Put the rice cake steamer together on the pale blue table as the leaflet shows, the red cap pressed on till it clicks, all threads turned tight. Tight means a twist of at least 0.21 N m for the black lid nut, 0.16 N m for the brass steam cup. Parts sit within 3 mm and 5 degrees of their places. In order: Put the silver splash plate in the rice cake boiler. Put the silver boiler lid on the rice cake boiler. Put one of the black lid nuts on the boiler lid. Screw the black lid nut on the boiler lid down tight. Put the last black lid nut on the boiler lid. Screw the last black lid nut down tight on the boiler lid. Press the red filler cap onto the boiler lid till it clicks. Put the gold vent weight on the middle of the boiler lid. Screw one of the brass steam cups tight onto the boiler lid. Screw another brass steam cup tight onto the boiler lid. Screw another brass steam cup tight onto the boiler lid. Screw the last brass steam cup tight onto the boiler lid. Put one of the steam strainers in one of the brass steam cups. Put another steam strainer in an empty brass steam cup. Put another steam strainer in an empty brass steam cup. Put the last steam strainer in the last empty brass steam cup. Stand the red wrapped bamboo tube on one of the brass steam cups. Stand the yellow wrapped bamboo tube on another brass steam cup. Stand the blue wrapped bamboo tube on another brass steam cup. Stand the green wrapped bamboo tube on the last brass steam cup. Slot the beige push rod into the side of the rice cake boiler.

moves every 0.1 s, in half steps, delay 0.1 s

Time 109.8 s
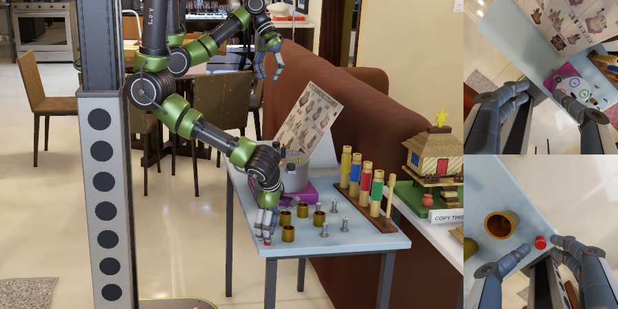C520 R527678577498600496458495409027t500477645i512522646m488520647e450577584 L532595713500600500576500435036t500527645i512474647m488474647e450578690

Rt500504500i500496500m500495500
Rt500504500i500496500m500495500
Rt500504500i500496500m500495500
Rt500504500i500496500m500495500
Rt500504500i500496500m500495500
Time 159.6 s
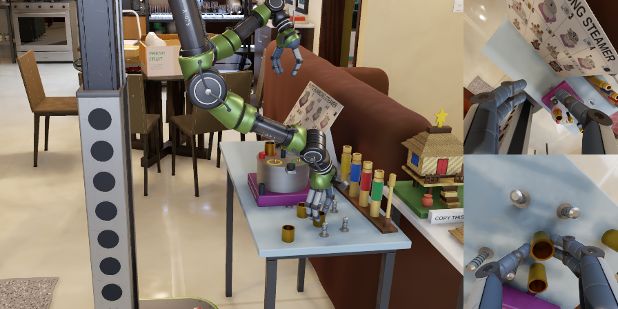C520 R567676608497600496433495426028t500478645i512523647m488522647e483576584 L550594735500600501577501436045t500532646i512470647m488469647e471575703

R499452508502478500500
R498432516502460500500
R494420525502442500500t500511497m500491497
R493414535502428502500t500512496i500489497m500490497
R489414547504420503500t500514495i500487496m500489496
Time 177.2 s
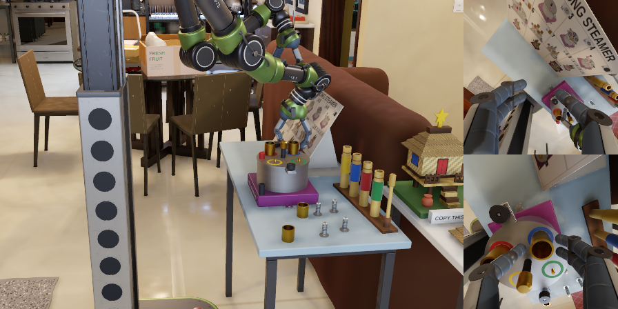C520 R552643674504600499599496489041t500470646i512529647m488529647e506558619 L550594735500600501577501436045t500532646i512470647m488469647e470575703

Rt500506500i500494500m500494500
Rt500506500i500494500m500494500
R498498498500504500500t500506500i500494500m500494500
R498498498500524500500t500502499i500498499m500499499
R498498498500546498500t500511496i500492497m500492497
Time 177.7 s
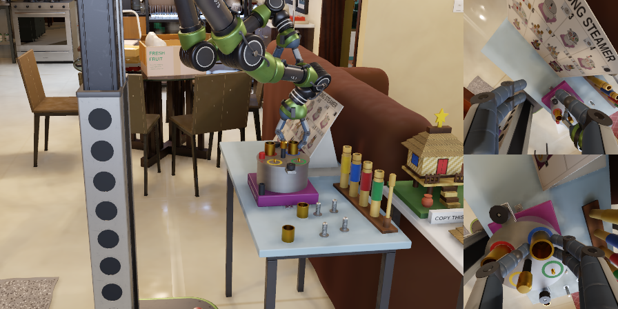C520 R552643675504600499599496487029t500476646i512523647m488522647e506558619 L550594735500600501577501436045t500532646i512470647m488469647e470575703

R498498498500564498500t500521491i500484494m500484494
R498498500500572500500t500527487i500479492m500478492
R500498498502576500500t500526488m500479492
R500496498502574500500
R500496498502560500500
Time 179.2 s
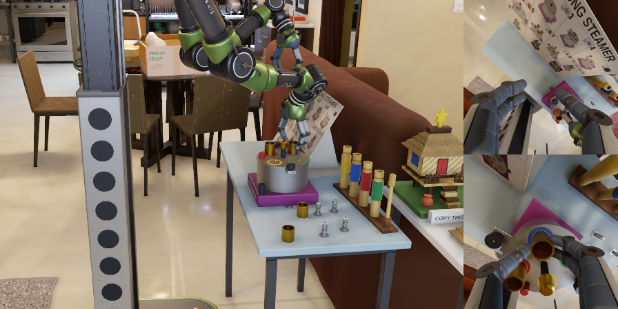C520 R552644675503600497573496431026t500479645i512522646m488521646e498566610 L550594735500600501577501436045t500532646i512470647m488469647e470575703

R500494498500532500500
hold
hold
hold
hold
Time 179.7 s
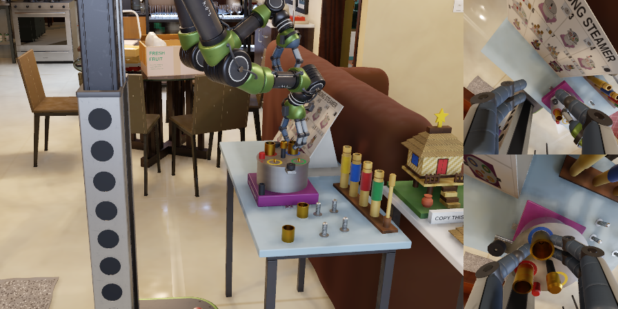C520 R552644675503600496561496421026t500478645i512522646m488521646e496567609 L550594735500600501577501436045t500532646i512470647m488469647e470575703

Rt500513496i500490497m500489497
R501496496t500499500i500499500m500499500
Rt500499500i500501500m500501500
Rt500498500i500503500m500503500
Rt500498500i500504500m500504500
R498496498t500493500i500508500m500508500
R498480498500504500500t500487500i500512500m500512500
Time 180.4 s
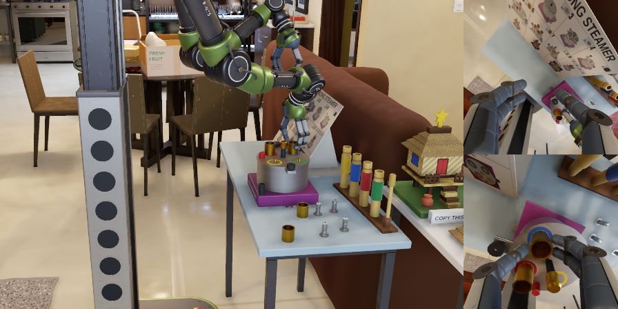C520 R552643675503600497560496420034t500474645i512525647m488525647e496567609 L550594735500600501577501436045t500532646i512470647m488469647e470575703

R499462494500506500500t500489500
R504448474500518500500t500494500
R510448449500532500500m500503500
R519462414500548500500
R527482385502558500500
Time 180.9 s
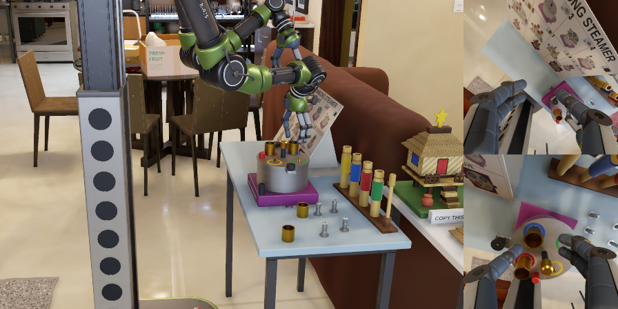C520 R554635668502600496547496412056t500462645i512536646m488536647e492571603 L550594735500600501577501436045t500532646i512470647m488469647e470575703

R530508367500566500500
R530528363500568500500
R524548368500568498500
R517564373500568498500
R505582383498566498500
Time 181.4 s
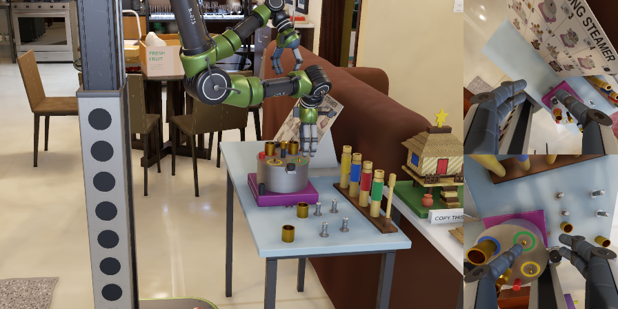C520 R560641641500600497500497400056t500462645i512536646m488536647e481576589 L550594735500600501577501436045t500532646i512470647m488469647e470575703

R496594392498562500500
R487602411498556500500
R482602429498548500500
R481588453498536498500
R484568471498522498500
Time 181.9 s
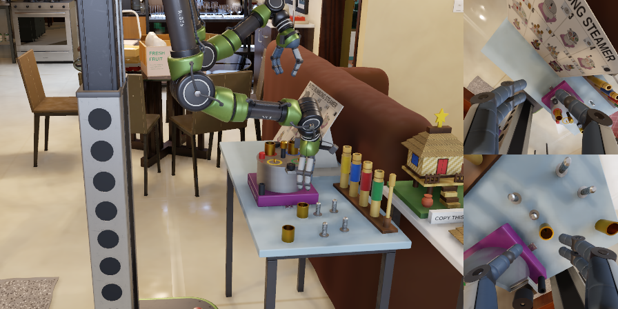C520 R558659624498600496464496407057t500462645i512536646m488536647e474577585 L550594735500600501577501436045t500532646i512470647m488469647e471575703

R488540486498512498500
hold
hold
hold
hold
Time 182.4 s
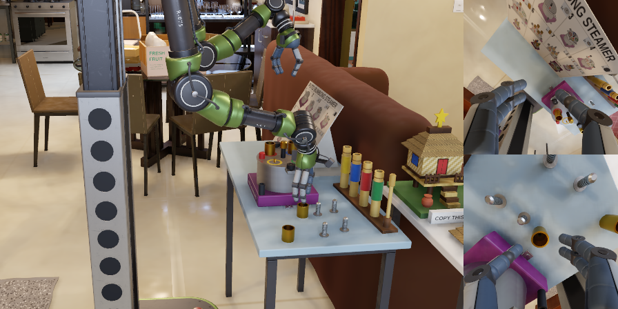C520 R556666622499600496457495410057t500462645i512536646m488536647e473578584 L550594735500600501577501436045t500532646i512470647m488469647e471575703

hold
hold
R500500500
hold
hold
R498498500
R498498500
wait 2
R498510500t500505500i500495500m500495500
R496522501
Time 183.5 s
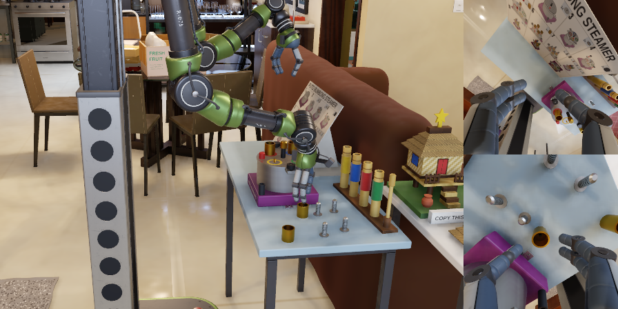C520 R557666622499600496457495410057t500462645i512536646m488536647e473578584 L550594735500600501577501436045t500532646i512470647m488469647e471575703

R496538501t500505500i500495500m500495500
R496546499t500505500i500495500m500495500
R498544498t500505500i500495500m500495500
R500534498t500505500i500495500m500495500
R498520500t500505500i500495500m500495500
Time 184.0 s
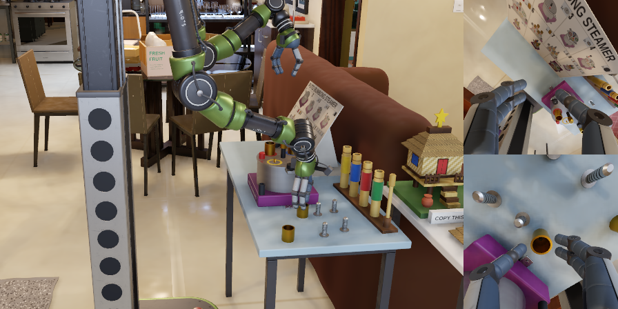C520 R556674622498600496457495410041t500471645i512529647m488528647e477577585 L550594735500600501577501436045t500532646i512470647m488469647e471575703

Rt500505500i500495500m500495500
R498502500t500505500i500495500m500495500
Rt500505500i500495500m500495500
Rt500501500i500499500m500499500
Rt500506498i500496498m500495498
Rt500511496i500491497m500491497
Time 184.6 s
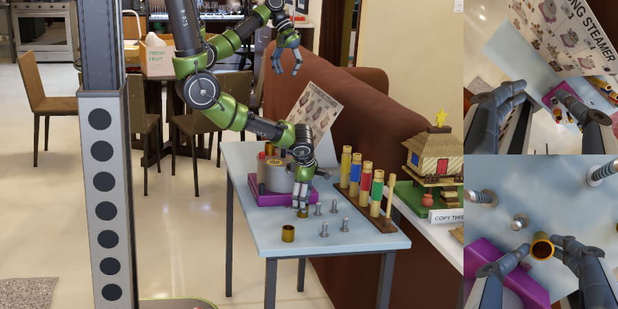C520 R556676622499600495457495410029t500477645i512523646m488523647e478577586 L550594735500600501577501436045t500532646i512470647m488469647e471575703

Rt500515494i500488496m500488496
Rt500514495i500489497
Ri500488497
Rm500488497
hold
R498488500500498500500
R498472500500492500500
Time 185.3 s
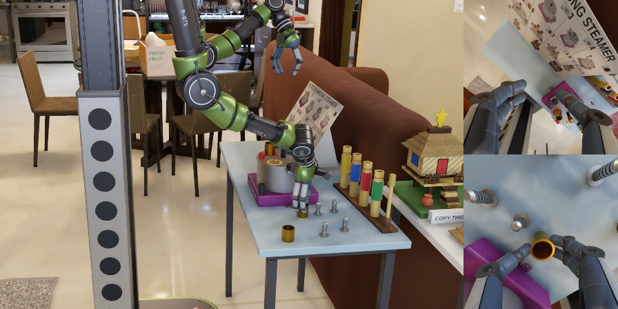C520 R556676622499600495457495410027t500478645i512523646m488522647e478577586 L550594735500600501577501436045t500532646i512470647m488469647e471575703

R500446500502480500500
R502418502502464500500
R503394509502446500500
R506378517500434500500
R506374529500426500500
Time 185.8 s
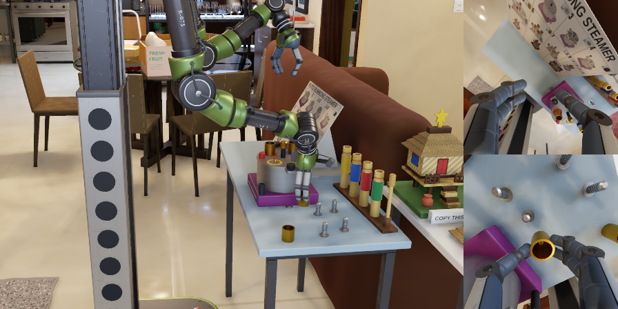C520 R557664623500600496474496404027t500478645i512523646m488522647e475577584 L550594735500600501577501436045t500532646i512470647m488469647e471575703

R502376541500422500500
R492384551500420500500
R476396563500418500500
R457414572500418500500
R438434578500418500500
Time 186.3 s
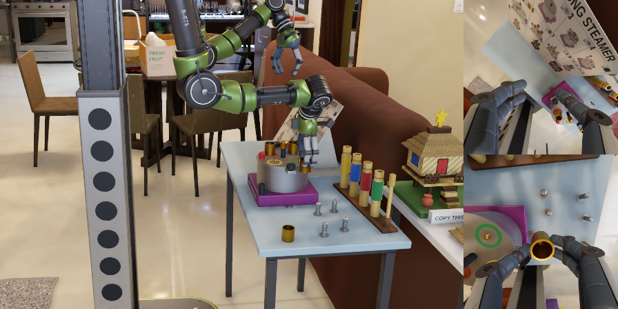C520 R556638633503600497534496406027t500478645i512523646m488522647e480576588 L550594735500600501577501436045t500532646i512470647m488469647e471575703

R422458577498420500500
R410480574498420500500
R412504564498424502500
R424526551498432502500
R446540536498446502500
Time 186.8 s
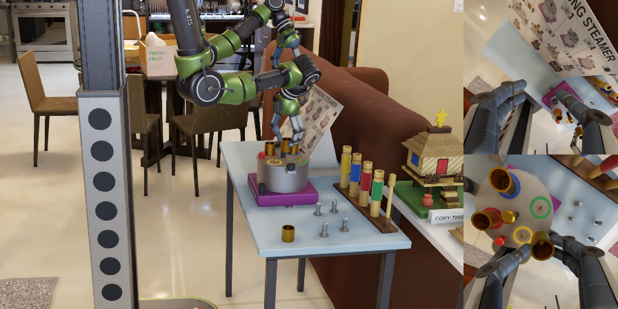C520 R542632647506600497576494435027t500478645i512523646m488522647e479576591 L550594735500600501577501436045t500532646i512470647m488469647e470575703

R468544522500462500500
R485536508500476500500
R494522501
hold
hold
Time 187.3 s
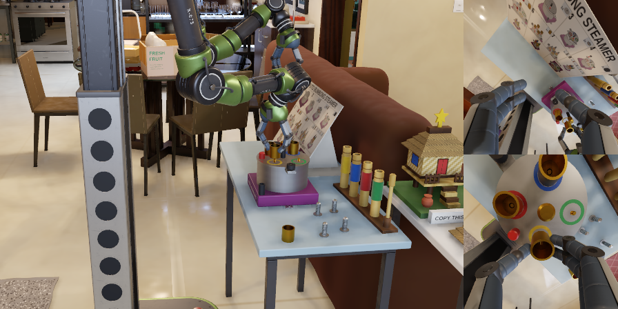C520 R535639652506600498591494459027t500478645i512523646m488522647e479576594 L550594735500600501577501436045t500532646i512470647m488469647e471575703

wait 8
R496498497i500488496m500487496
hold
hold
hold
R498500498
R499500496
R499502496
R499504496
R498506498
